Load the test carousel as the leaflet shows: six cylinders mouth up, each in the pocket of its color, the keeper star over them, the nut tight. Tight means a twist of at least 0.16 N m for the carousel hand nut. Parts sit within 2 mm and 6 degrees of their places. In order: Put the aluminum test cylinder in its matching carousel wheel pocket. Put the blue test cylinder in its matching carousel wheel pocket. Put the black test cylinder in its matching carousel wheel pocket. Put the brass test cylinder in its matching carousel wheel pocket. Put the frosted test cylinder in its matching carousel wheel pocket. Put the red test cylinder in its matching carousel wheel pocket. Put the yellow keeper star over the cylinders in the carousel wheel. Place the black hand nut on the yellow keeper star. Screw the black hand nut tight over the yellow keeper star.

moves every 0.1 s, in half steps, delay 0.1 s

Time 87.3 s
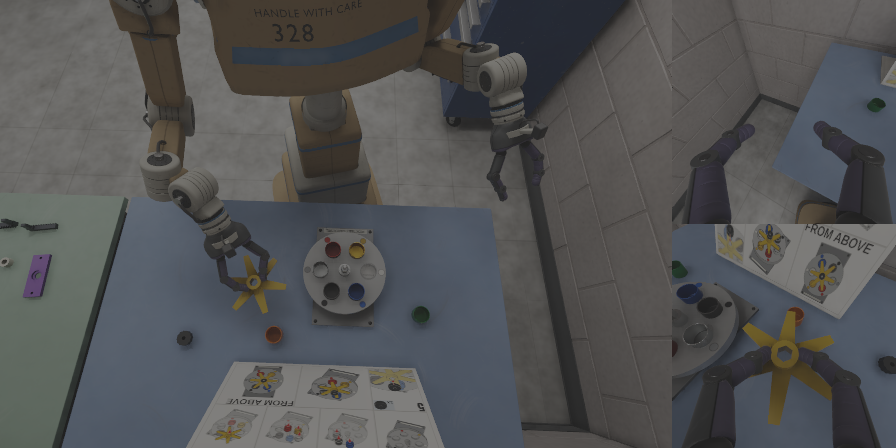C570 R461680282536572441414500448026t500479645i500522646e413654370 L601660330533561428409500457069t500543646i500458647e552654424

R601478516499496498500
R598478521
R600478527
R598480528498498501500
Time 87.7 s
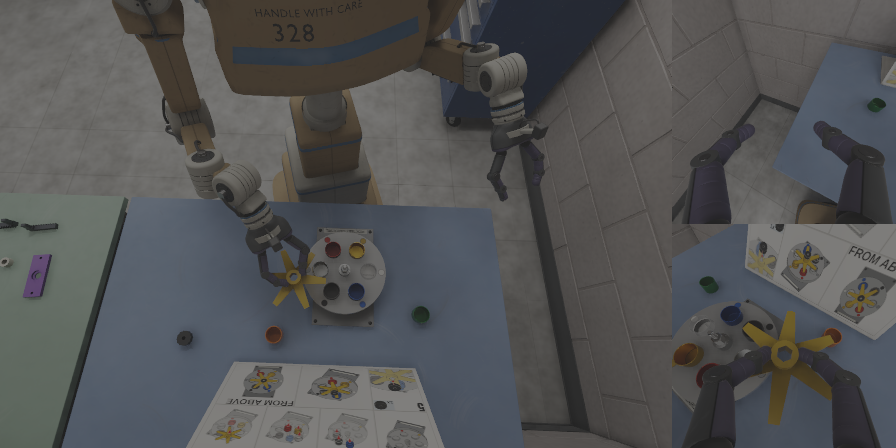C570 R481676284538572442416501446026t500479645i500522646e419654367 L601660330533561428409500457069t500543646i500458647e552654424

R596484530498494501500
R588492529499492498500
R564514521499494498500
R536534515499494498500
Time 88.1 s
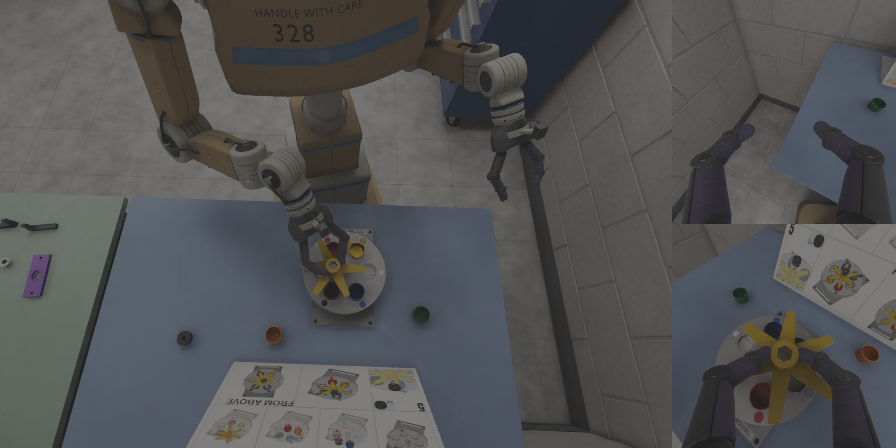C570 R502673290539572442417500444026t500479645i500522646e421650354 L602660330533561428409500457069t500543646i500458647e552654424

R515536508e497496490
R504528505e494496495
R499514502500500500500e498498499 Le509500504
R499504502
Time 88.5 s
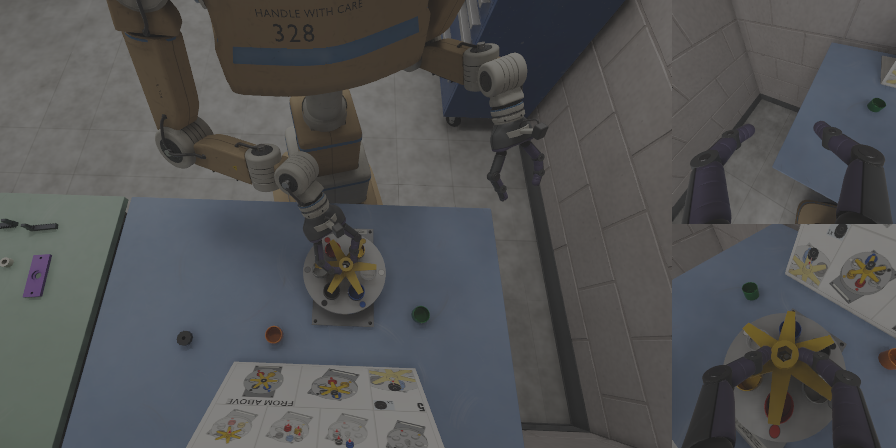C570 R507681292541571443419500442026t500479645i500522646e421648351 L601660330533561428409499458069t500543646i500458647e553654425

hold
hold
hold
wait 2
R497498503
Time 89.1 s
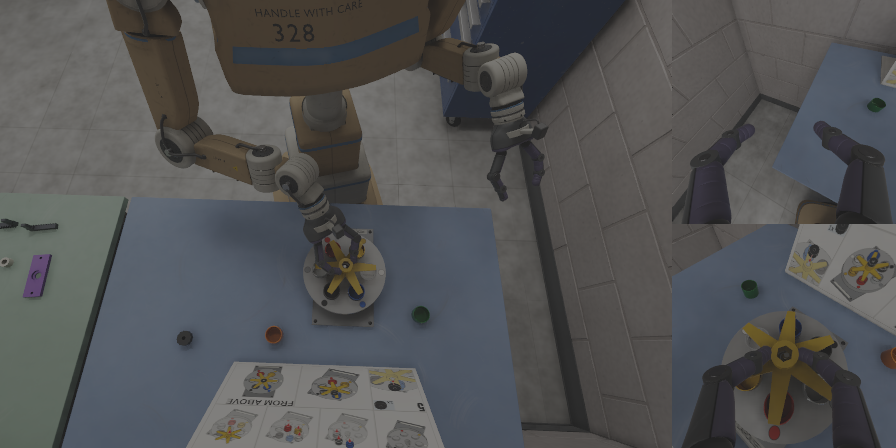C570 R507682292541572443419500442026t500479645i500522646e421648351 L601660330533561428409500458069t500543646i500458647e553654425

hold
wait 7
R498498501
R498500499
R497500497502500499500
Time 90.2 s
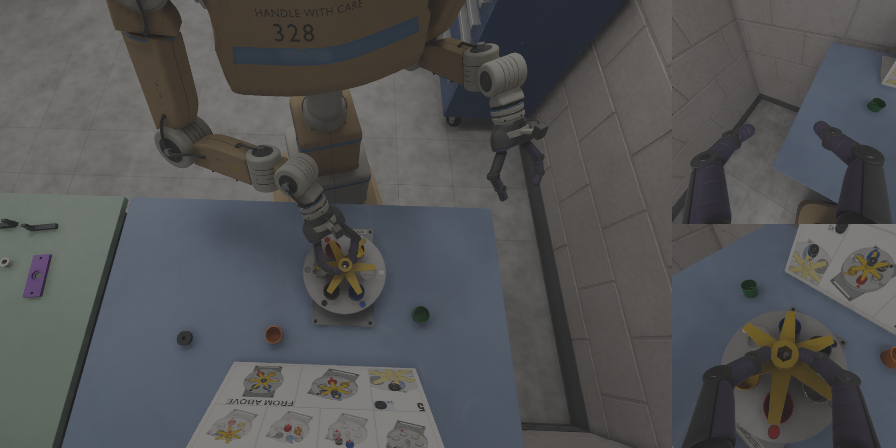C570 R506682292541572443419500442026t500479645i500522646e420649351 L601660330533561428409499458069t500543646i500458647e553654425

R499500498
R498502501
R499502502
R499502502
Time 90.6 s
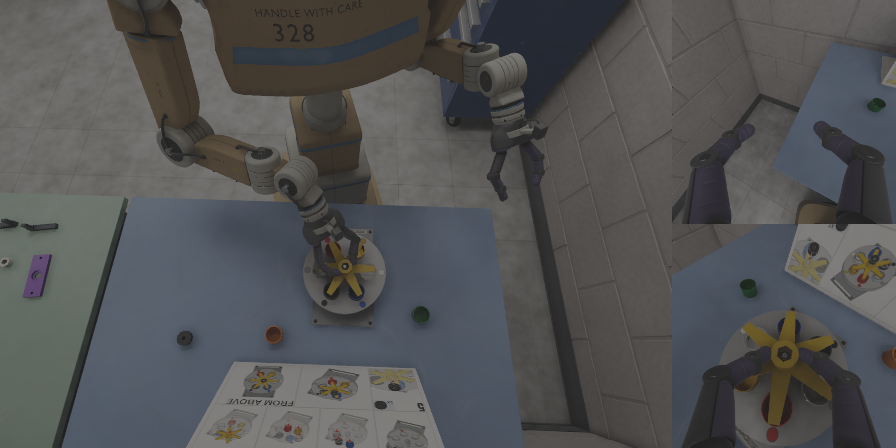C570 R506683291541572444419501442026t500479645i500522646e421649352 L602661330533561428409499458069t500543646i500458647e553654425

R499500502
R499502502
R499504502
R499506502
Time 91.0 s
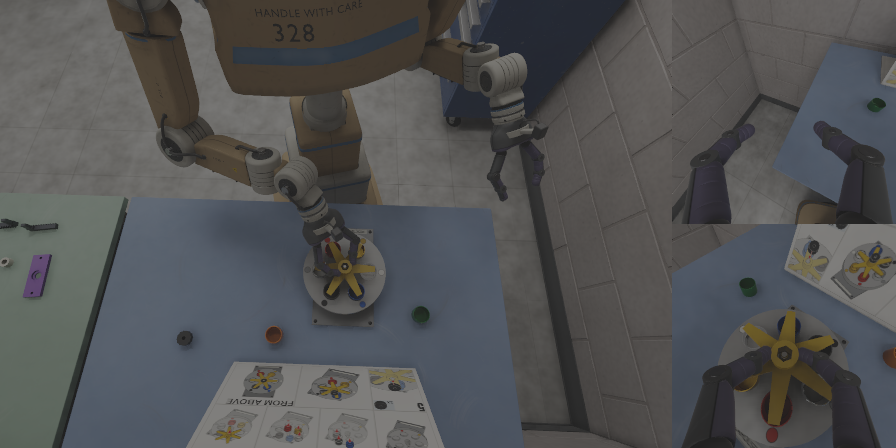C570 R506683291541572444419501442026t500479645i500522646e421649352 L601660330533561428409500458069t500543646i500458647e553654425

R499508502
R498508501
R498508501
R501508502
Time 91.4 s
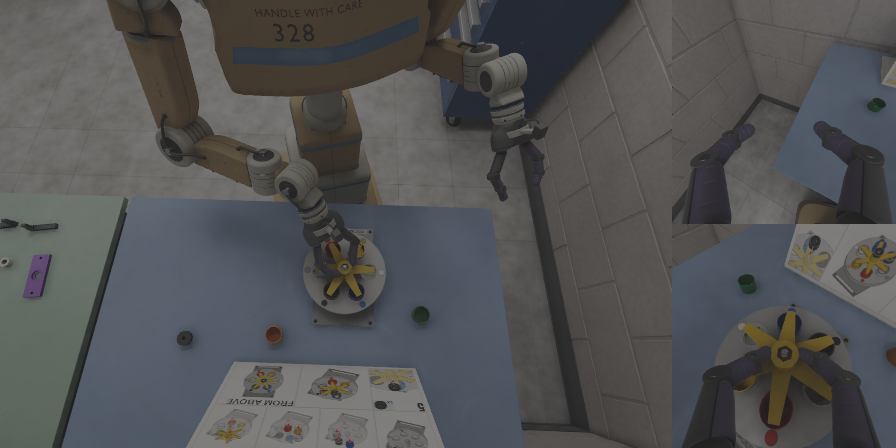C570 R506686291541572444419501442026t500479645i500522646e420649352 L601660330533561428409500458069t500543646i500458647e553654425

R501504502
hold
R499498502
hold
Rt500510497i500485495
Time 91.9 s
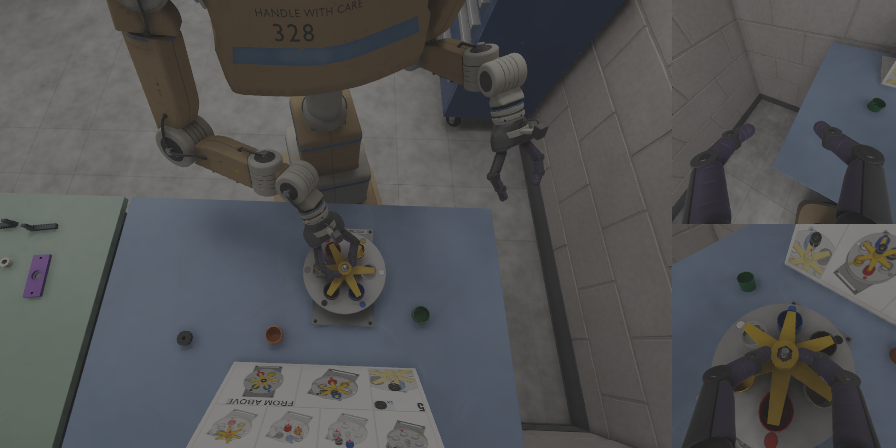C570 R506687291541572444419501442026t500479645i500522646e420649352 L601660330533561428409499458069t500543646i500458647e553654425

Rt500503499i500495499
R499496502t500499500i500501500
R498494501t500497500i500503500
R500492500t500495500i500505500
R501488502t500482500i500517500
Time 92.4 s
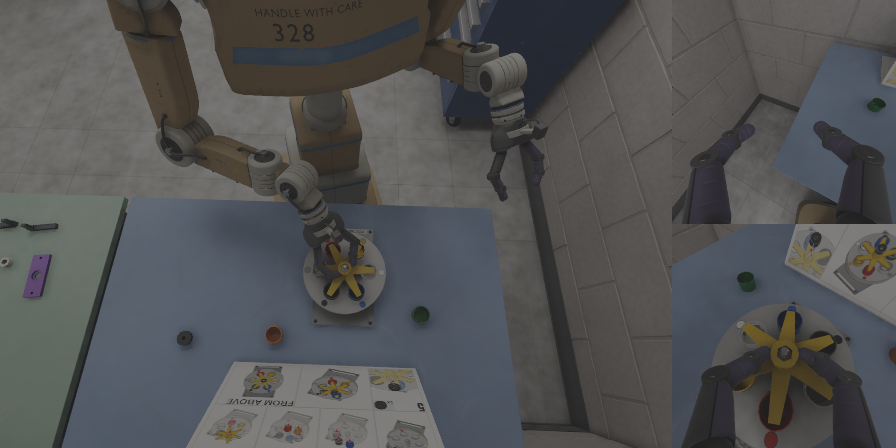C570 R506687291541572444419501442032t500476646i500524646e421649352 L601661330533561428409500458069t500543646i500458647e553654425

R499482502t500481500i500518500
R488466503500502500500t500486500i500514500
R473452502498504501500
R446454501498504501500
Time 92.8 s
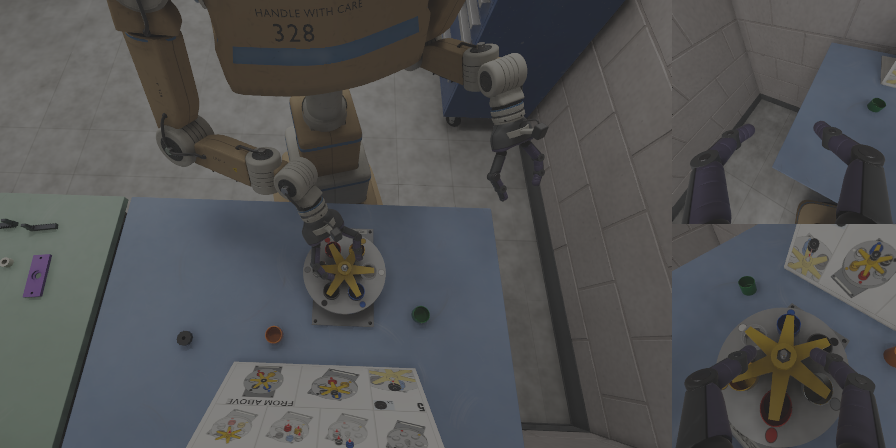C570 R505683291541572444418501442065t500458646i500540647e420649352 L602661330533561428409499458069t500543646i500458647e553654425

R423462502498502499500e461512545
R407472502497500497500
R400478500495500497500
R396482501493504498500
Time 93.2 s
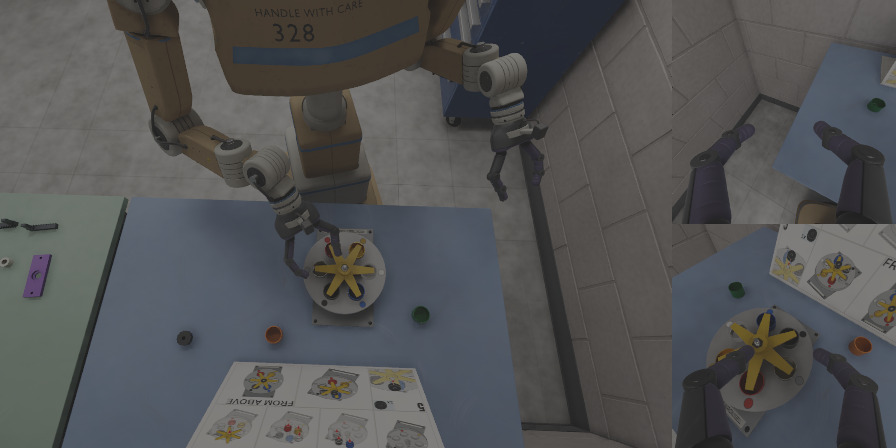C570 R490674291541570442418501443069t500457646i500542647e413652362 L601660330533561428409499458069t500543646i500458647e552654425

R396484501495508497500e472502548
R396484501495516497500
R396484501496522499500
R402482501496528499500
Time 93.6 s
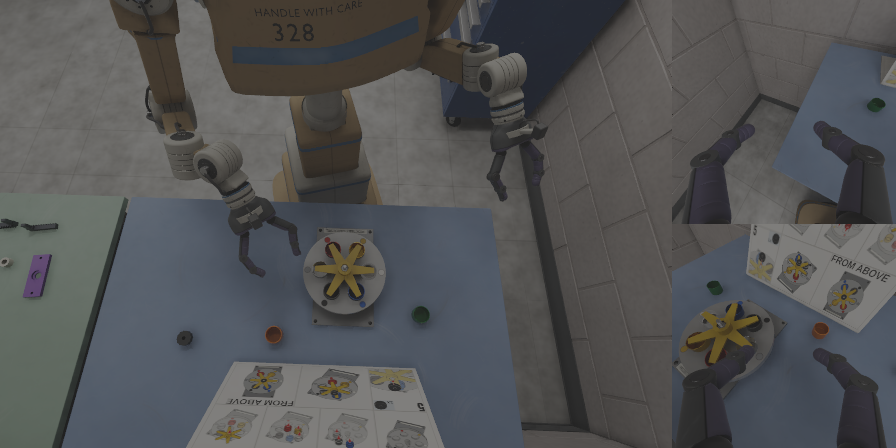C570 R465671291537566435413500450069t500457646i500542647e403652377 L601661330533561428409499458069t500543646i500458647e552654425

R411482501495534497500
R419482501493536498500
R423482502494536500500
R425482501494536502500
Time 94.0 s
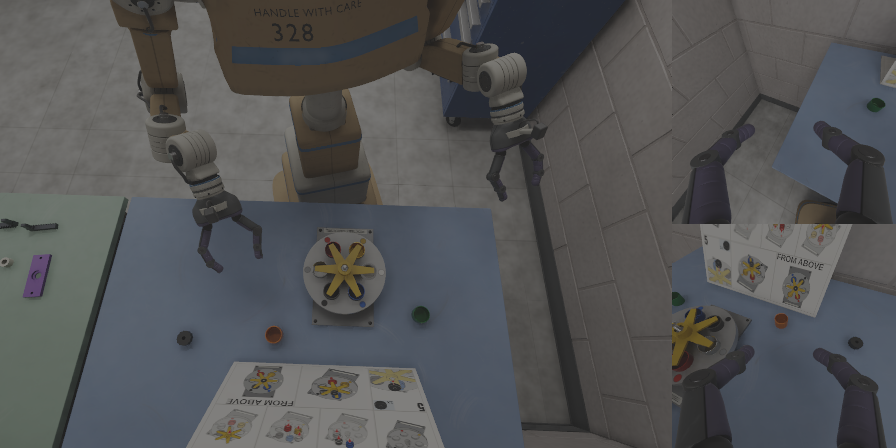C570 R448668291524564427405501469069t500457646i500542647e403652388 L601660330533561428409500458069t500543646i500458647e552654425

R423484500496536501500
R428488502497530503500
R440490503499524502500
R463494502e538502503
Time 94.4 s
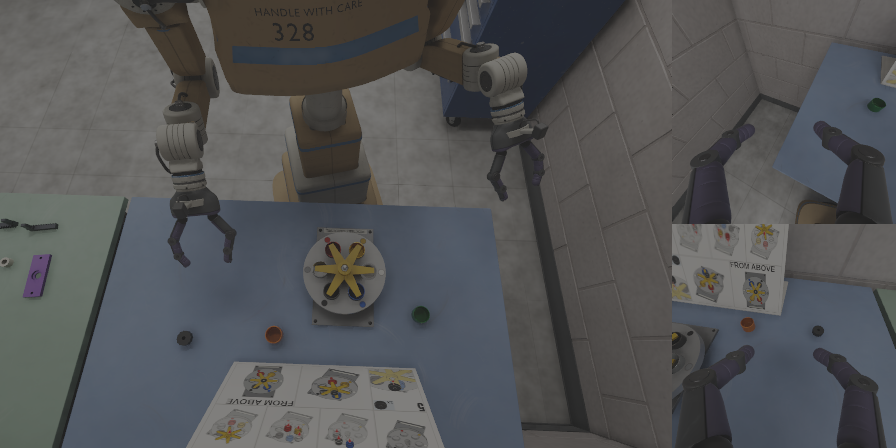C570 R433665290506562422400500492069t500457646i500542647e420653399 L602660330533561428409500458069t500543646i500458647e552654425

R484498501498506501500e511500501
Re506500500
hold
hold
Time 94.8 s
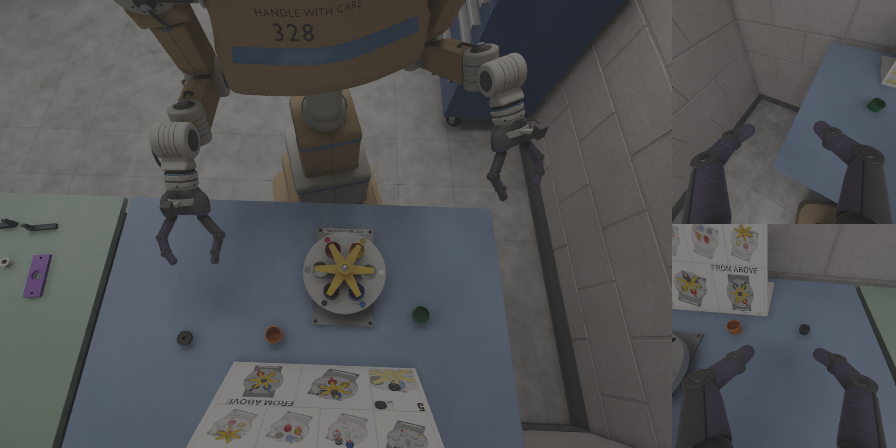C570 R428664290501561421400500498069t500457646i500542647e424654400 L601660330533561428409500458069t500543646i500458647e553654425

R501496502
R501488502e501490498 L501488502e512490507
R499474502e498476499 L501474502e520476511
R499460502e499464498 L499460502e520464513
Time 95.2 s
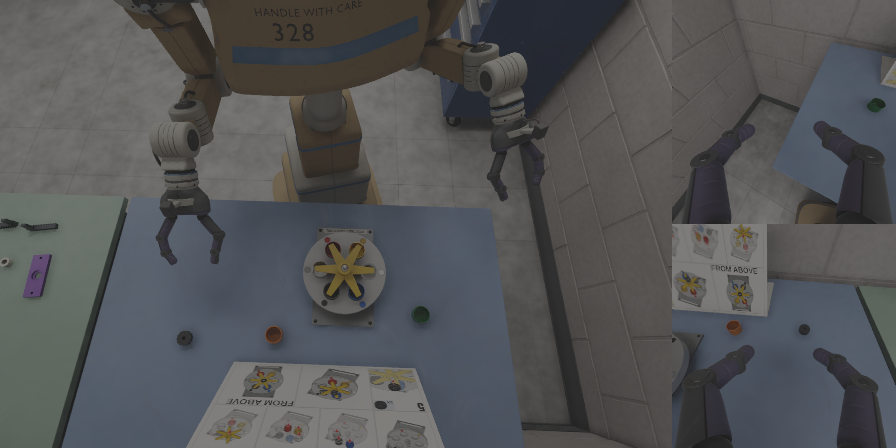C570 R428664290501561421400500499069t500457646i500542647e425653399 L601660330533561428409500458069t500543646i500458647e554654425

R501450502e505460494 L499450502e524460510
R501448502e507460494 L499448502e521460506
R501454502e503460497 L501454502e512460505
R499456502e502458499 L501456502e509458504
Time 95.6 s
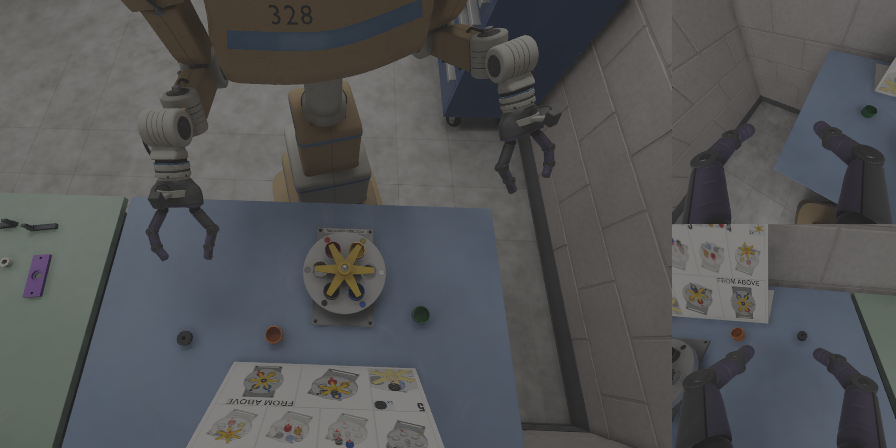C570 R428654290501561421400500499069t500457646i500542647e425645399 L601650330533561428409499457069t500543646i500458647e559645427

R499458502e502458499 L499456502e510458505
R499456502e502460499 L499456502e510458505
R499456502e502460499 L499456502e510458505
R501462502e498458501 L499460502e510458507
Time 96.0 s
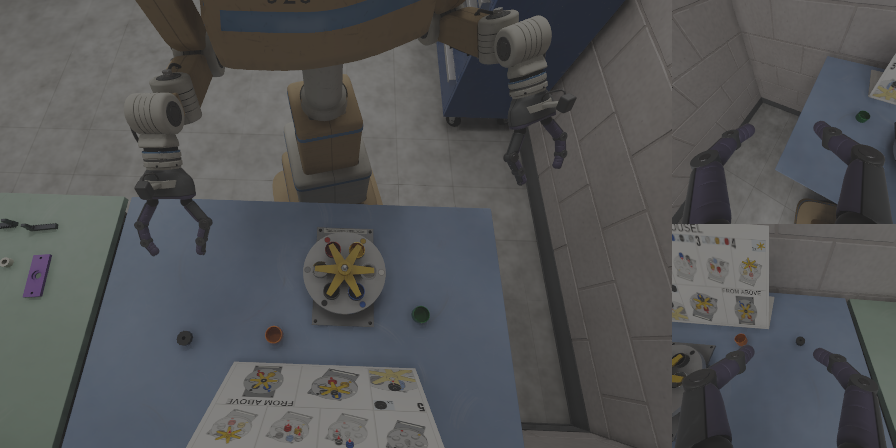C570 R428643290501561421400500499069t500457646i500542647e426634399 L601640330533561428409500458069t500543646i500458647e561634428

R501474502e492458507 L501472502e508458512
R499488502e493476506 Le507476510
R499494502500500500500 L499496502e506494505
Le504502501
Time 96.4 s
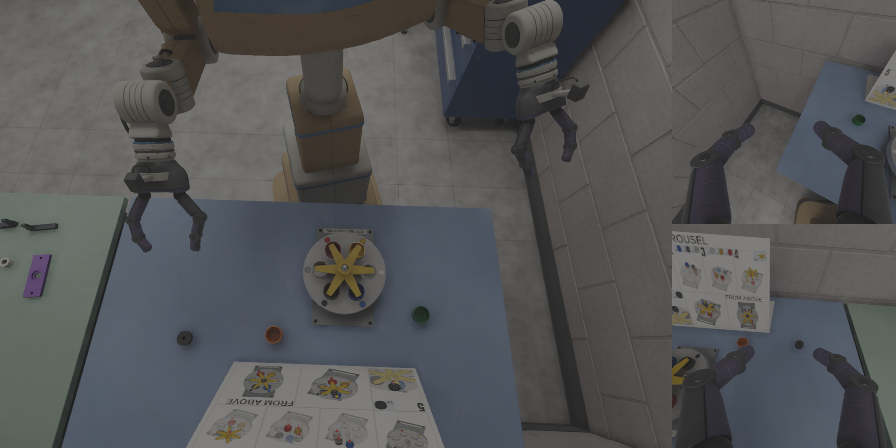C570 R428639290501561421400500499069t500457646i500542647e425628400 L602635330533561428409499458069t500543646i500458647e562628430

Le502500499
hold
B500500502
B499498509
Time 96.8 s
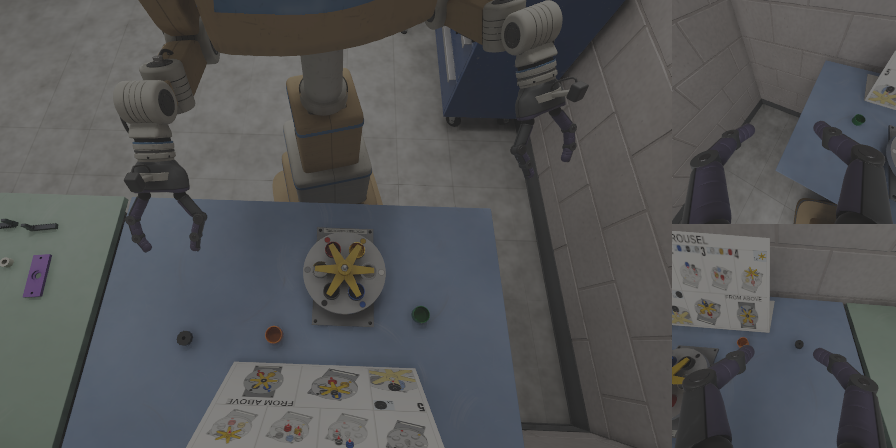C570 R428639290501561421400499499069t500457646i500542647e425629399 L602635330533561428409499458069t500543646i500458647e563629430

B498496522
R497498503 B498495536
Le500500500 B497493549
Le506500500 B496491560
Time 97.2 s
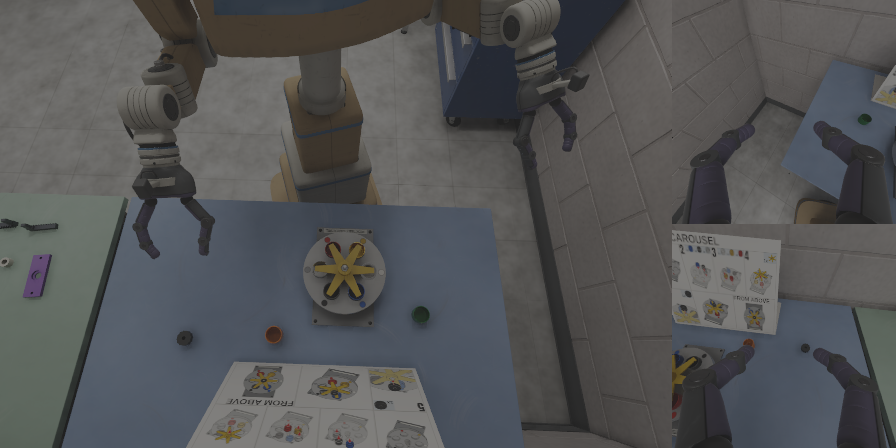C570 R435639286507561421400499490069t500457646i500542647e423629393 L605635339539561431413499450069t500543646i500458647e556629437

Le509498504 B496489567
Le509498504 B495489570
Le509500504 B495489572
Le507498504 B496489573
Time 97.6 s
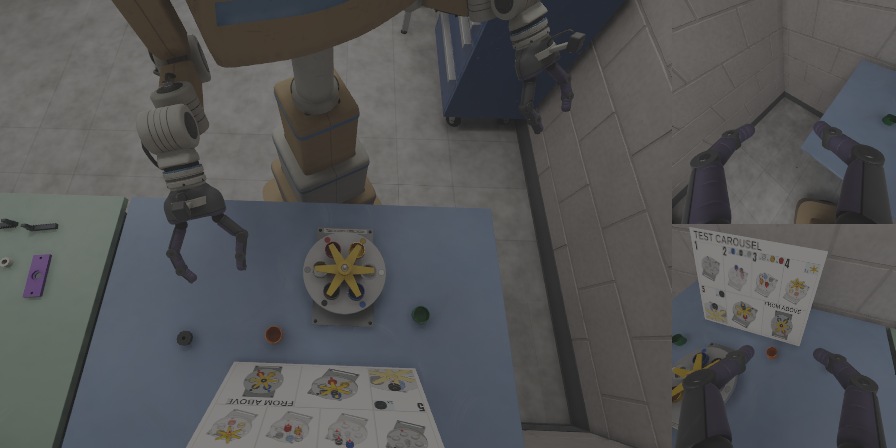C570 R452639278521561424404500473069t500457646i500542647e422629383 L610635360550561439423499436069t500543646i500458647e547629447

Le507498504 B496490565
Le508498506 B496491559
Le508498506 B497493547
Le506498507 B498494535
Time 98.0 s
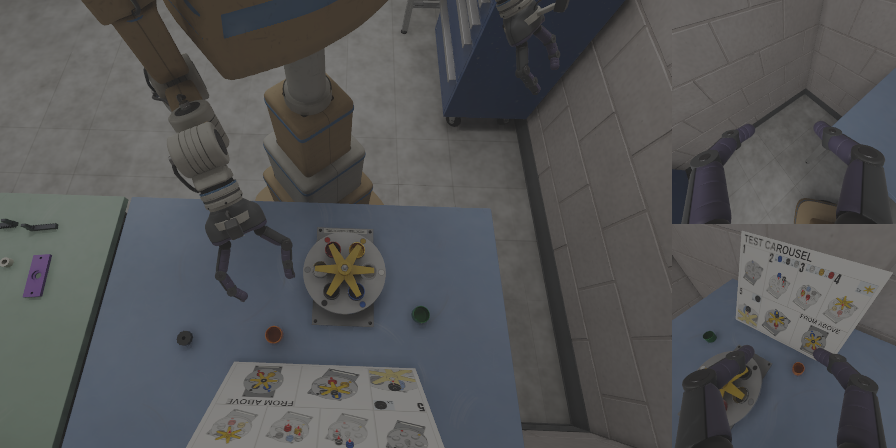C570 R473639273536561430411499454069t500457646i500542647e423629370 L612635386562561450438499422069t500543646i500458647e532629457

Le506498507 B498496521
Le506498507
Le506498507
Le506498507
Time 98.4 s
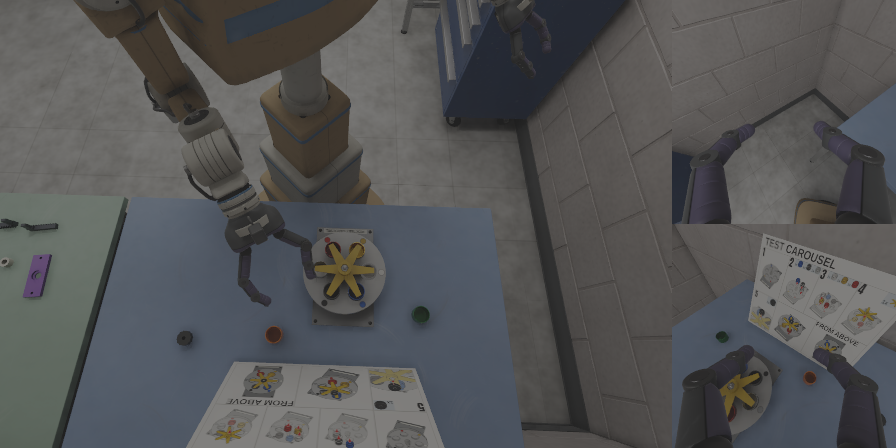C570 R481639272541561432414500448069t500457646i500542647e423629365 L611635394565561455443499418069t500543646i500458647e526629460

Le506498507
Le506498507
Le506498507
Le506498507
Le506498507
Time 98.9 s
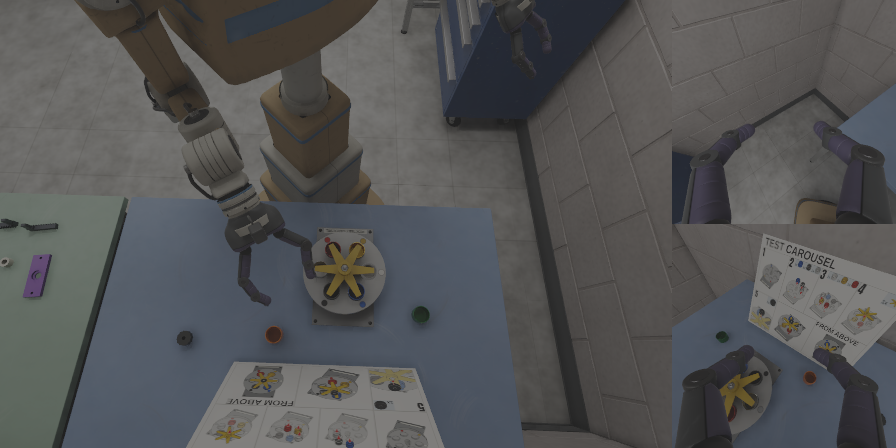C570 R481639272541561432414499448069t500457646i500542647e423629365 L611635394565561455443499418069t500543646i500458647e526629460

Le506498507
Le506498507
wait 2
R484506494500506500500t500505500i500495500
R468518484502512501500
R451528475508516506500i500495500e481502478
R440534466515518508500t500504500i500494500e479504463 Le506500507
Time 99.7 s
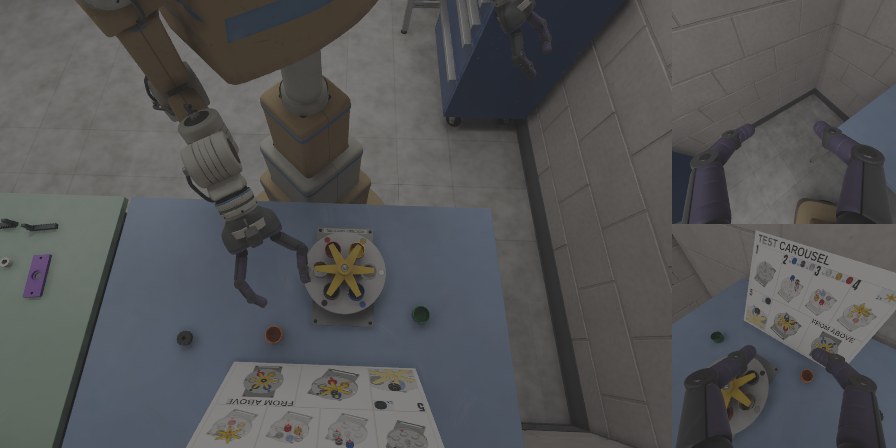C570 R478641271537562431412500452063t500460646i500539647e423628365 L611635394565561455443499418069t500543646i500458647e526629459

R434536461521520508500t500501500i500499500e511506466
R432536461526522509500e557510473
R433536463526520509500e574508468
R434538465528520509500e553504453
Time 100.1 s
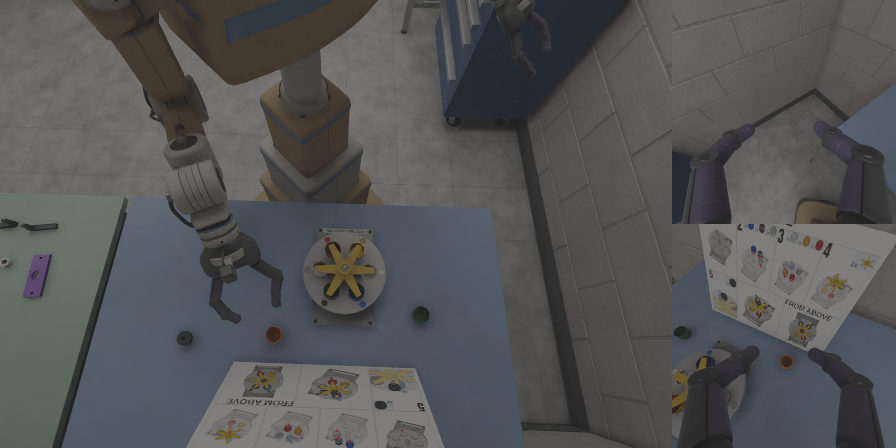C570 R464650262523574436406499466057t500463646i500536647e427630359 L611635394565561455443500418069t500543646i500458647e526629460

R428540469529520508500e524502441
R425538472528520509500e503500439
R422538477527522507500e493498440
R424538483529522506500e487496441
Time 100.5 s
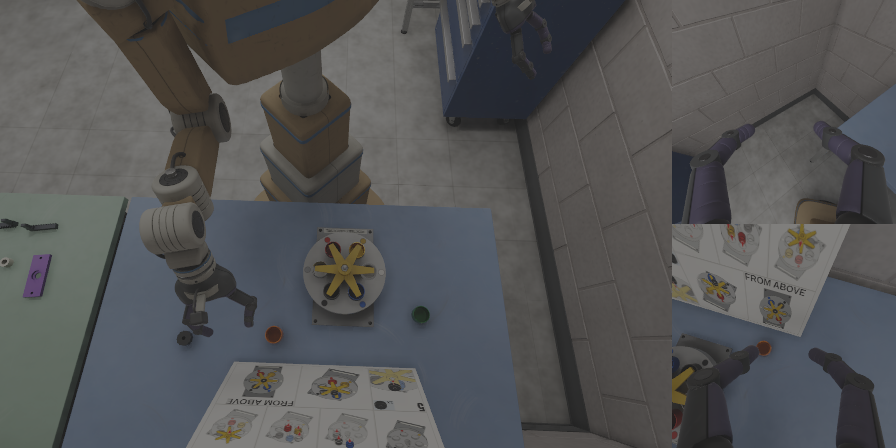C570 R449660256510587451402500479058t500463646i500537647e436630348 L611635394565561455443499418069t500543646i500458647e525629459

R422540490530520504500
R423540493528520504500
R424540497528520502500
R423542500529520500500
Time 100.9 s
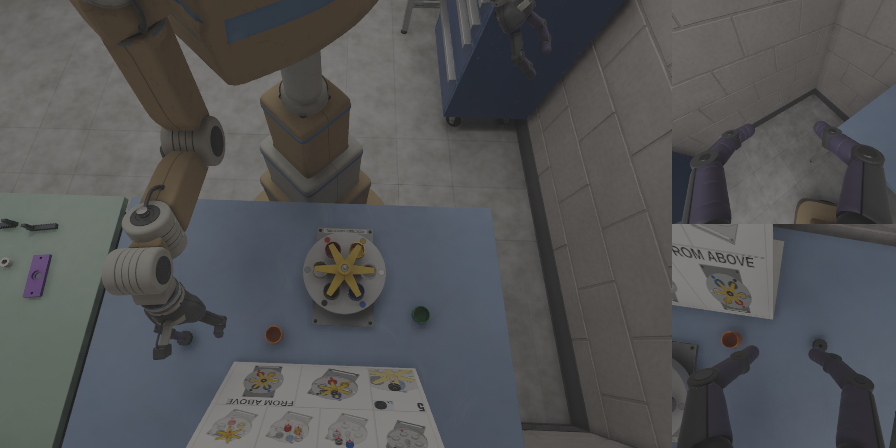C570 R432669253501595470400500495058t500463646i500537647e434629336 L611635394565561455443500418069t500543646i500458647e525629459

R425546501529520500500
R429552500529518498500
R442558500522514498500
R457558502516510499500
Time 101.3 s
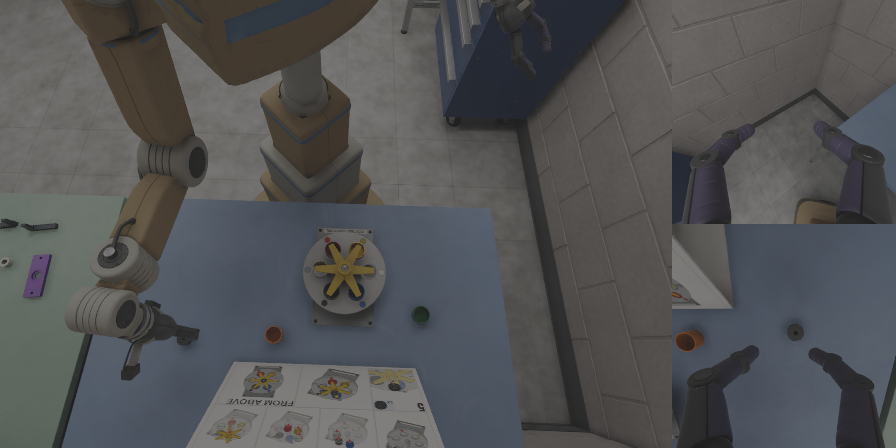C570 R416681253500600492400500509058t500463646i500537647e428626324 L611635394565561455443500418069t500543646i500458647e525629459

R476548503508506500500
R492534502
R499518504
R501506504
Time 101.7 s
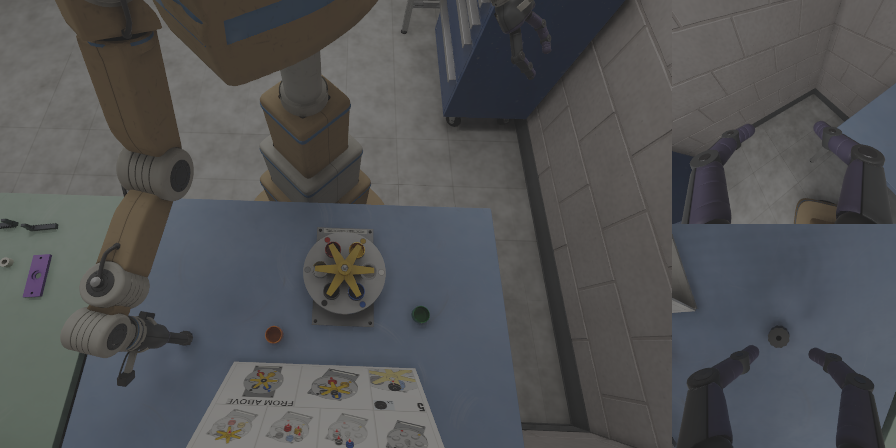C570 R410692253501600500401501514058t500463646i500537647e425623318 L611635394565561455443500418069t500543646i500458647e525629459

hold
R501496502500500500500
hold
hold
hold
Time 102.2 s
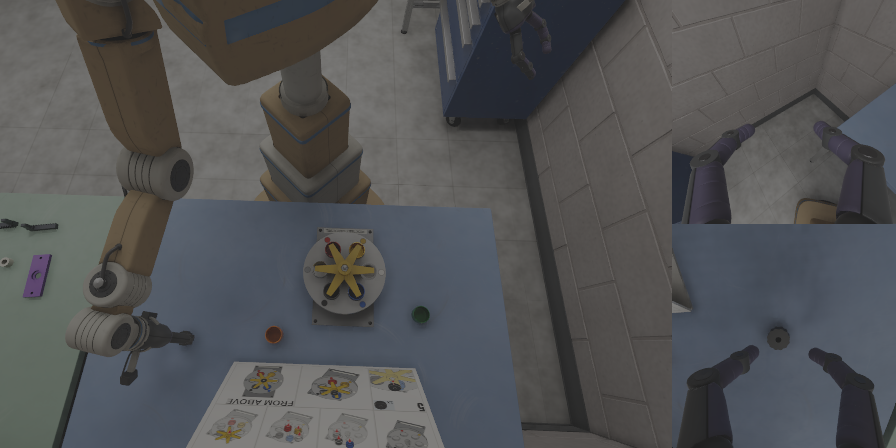C570 R410693253500600500401500514058t500463646i500537647e425623318 L611635394565561455443500418069t500543646i500458647e525629459

hold
R501496504
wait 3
R506512498t500505500i500495500
R512528497
R510534497t500505500i500495500
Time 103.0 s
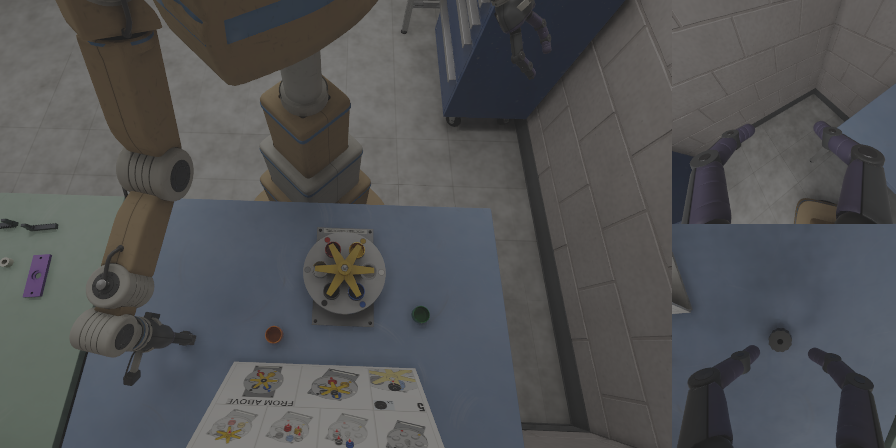C570 R412696252500600500401500514052t500466646i500534647e425622317 L611635394565561455443500418069t500543646i500458647e525629459

R506532498t500505500i500495500
R502524499498498501500t500505500i500495500
R501514502t500505500i500495500
R501504504t500505500i500495500
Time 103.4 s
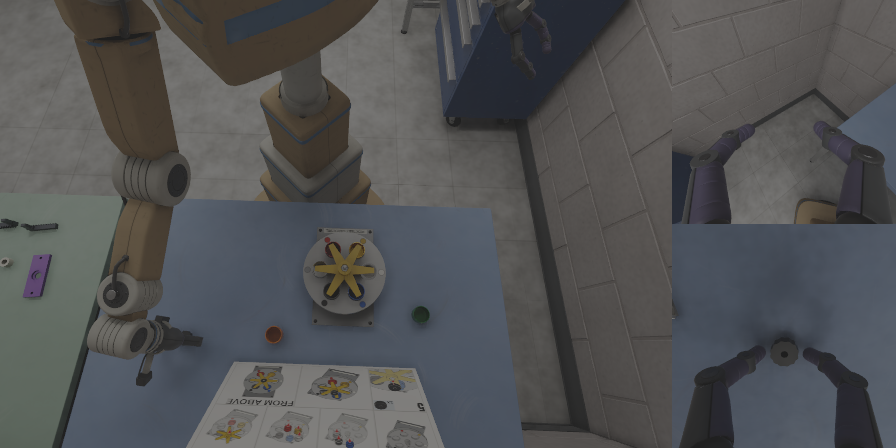C570 R412702252500600500401500513042t500471646i500529647e425621315 L611635394565561455443500418069t500543646i500458647e525629459

R501500504t500505500i500495500
Rt500505500i500495500
Rt500505500i500495500
Rt500501500i500498500
Rt500505498i500491497
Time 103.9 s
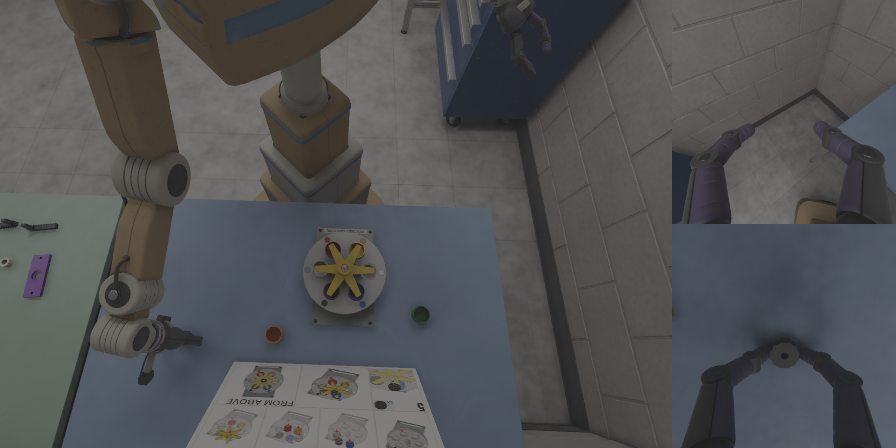C570 R412703252500600500401500513032t500477646i500525647e425621315 L611635394565561455443500418069t500543646i500458647e525629459

Rt500510496i500484494
Rt500513495i500480492
R501494502i500481494
R501480502t500511497i500484495
R501466502500498500500t500507498i500490497
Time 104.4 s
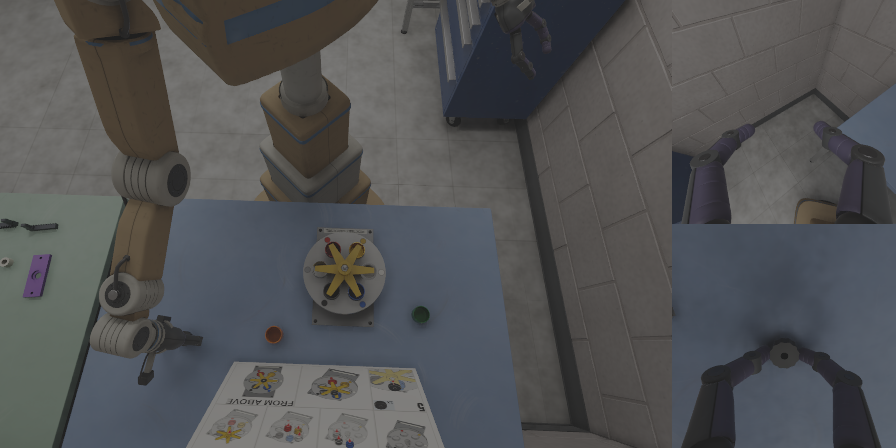C570 R412702252500600500401500513029t500478645i500523646e425621315 L611635394565561455443500418069t500543646i500458647e525629459

R503454503500486500500t500505499i500492498
R508448506500470500500t500507498i500490497
R520450511500446500500t500509498i500488497
R532458516502424499500t500510497i500486496
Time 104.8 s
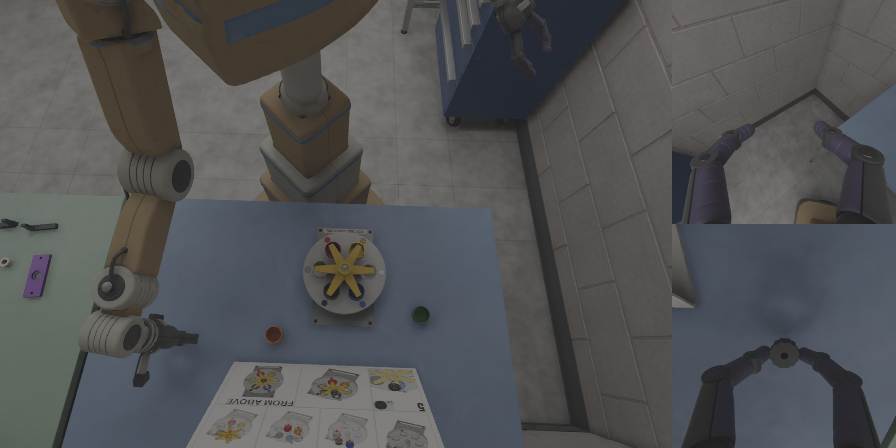C570 R413694252500600499400500502030t500477646i500523646e426623318 L611635394565561455443500418069t500543646i500458647e525629459

R541466519502414499500t500511496i500484495
R546474522500412500500t500512496i500481494
R548480521500410500500i500480493
R550484521502412499500t500512496
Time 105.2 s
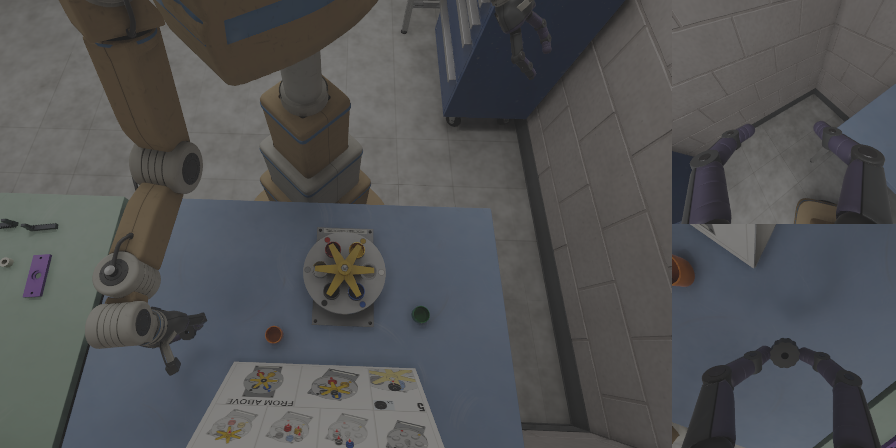C570 R422687255500600499417499445029t500478646i500523646e428625323 L611635394565561455443500418069t500543646i500458647e525629459

R552488522502410499500
R550488523502410499500e526500503
R549488523501414498500e527498498
R550490523501414498500e529498500
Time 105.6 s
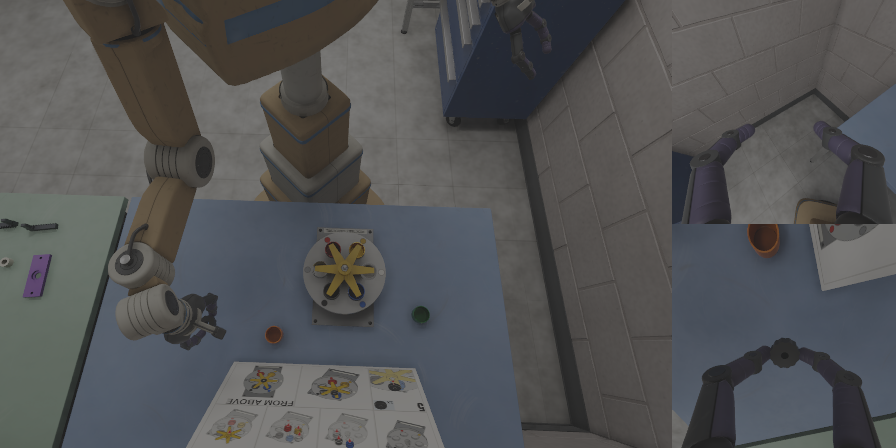C570 R432685260499600500470499405028t500478646i500523646e433626326 L611635394565561455443500418069t500543646i500458647e525629459

R550490521502414499500e529500500
R552490522502412499500e534498501
R550488523501412498500e535496500
R550490523501412498500e535494500
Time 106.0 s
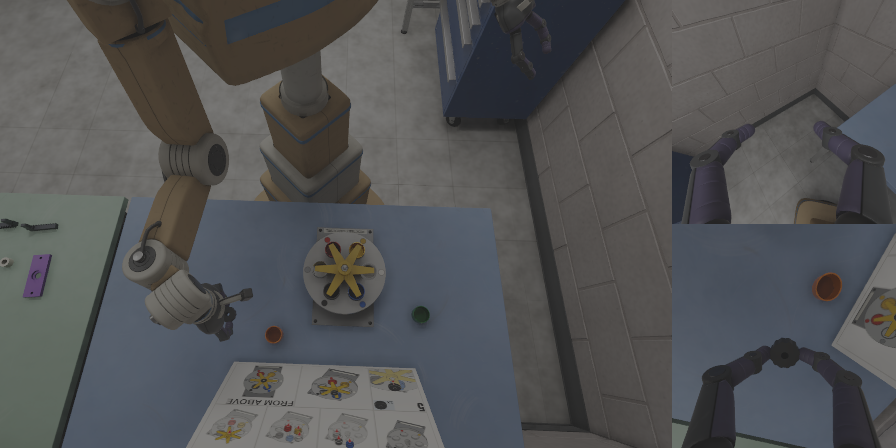C570 R444683264499600500535500406028t500478646i500523646e440626327 L611635394565561455443500418069t500543646i500458647e525629459

R550490521500412500500e533496505
R550490521500412500500e528500511
R550488523502414499500e527498513
R550488523502412499500e527498513
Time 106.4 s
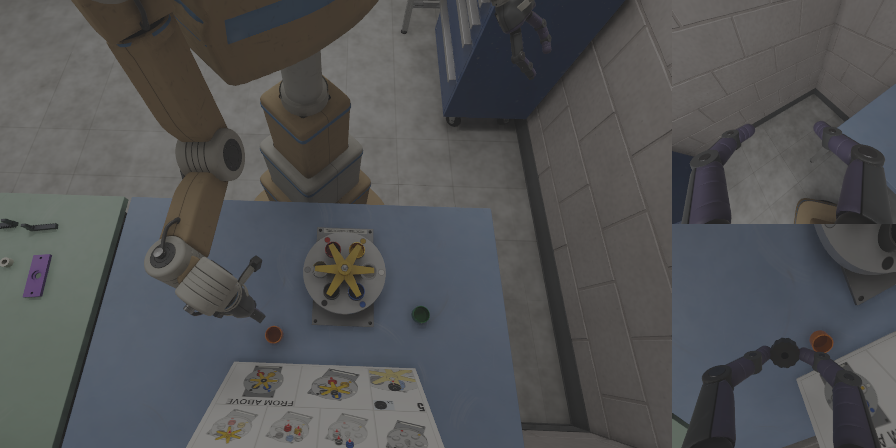C570 R454681269500600499586500448028t500478646i500523646e446626328 L611635394565561455443500418069t500543646i500458647e525629459

R550488523500412500500e524498512
R550490523500410500500e522498512
R550490523500412500500e518498511
R548490521502412499500e517498510
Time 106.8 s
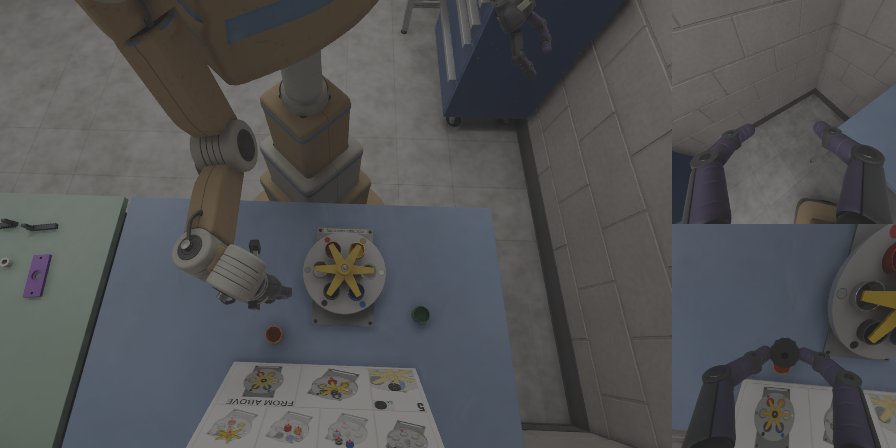C570 R466679274500600500599500513028t500478646i500523646e452625332 L611635394565561455443500418069t500543646i500458647e525629459

R548490521502412499500e517496508
R550488523499410498500e517496508
R548488521499414498500e515496508
R549490523500412500500e516496504
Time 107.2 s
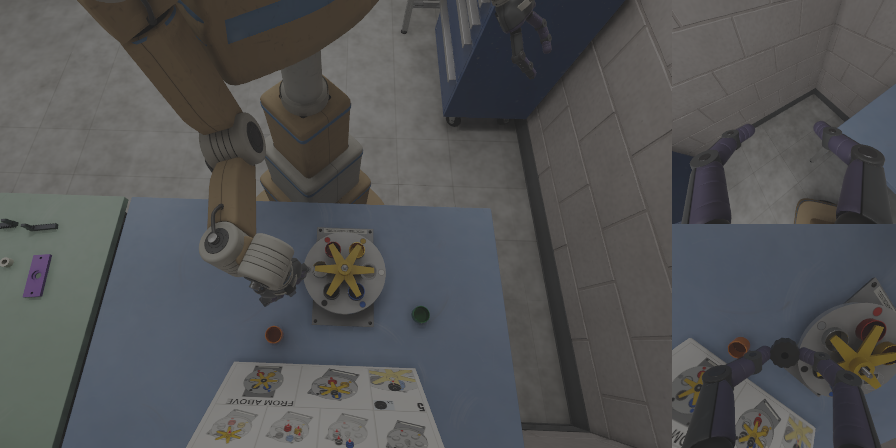C570 R477678278500600500570500571028t500478646i500523646e456625334 L611635394565561455443500418069t500543646i500458647e525629459

R548490521500412500500e515496502
R550490521499412498500e515496500
R550490521499412498500e516494499
R550490521500414500500e516492497
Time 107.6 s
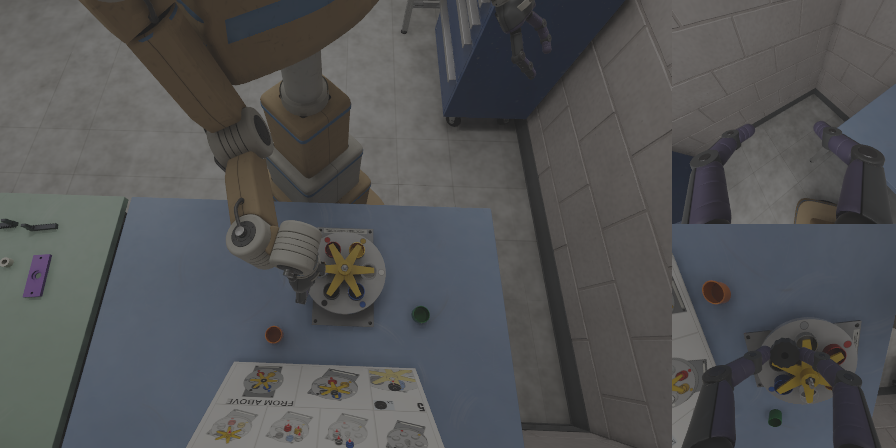C570 R489676283500600500502500600028t500478646i500523646e460623335 L611635394565561455443500418069t500543646i500458647e525629459

R549490523500420500500e515492496
R548492521501432498500e513492494
R550496521501452498500e511492488
R547502519500472500500
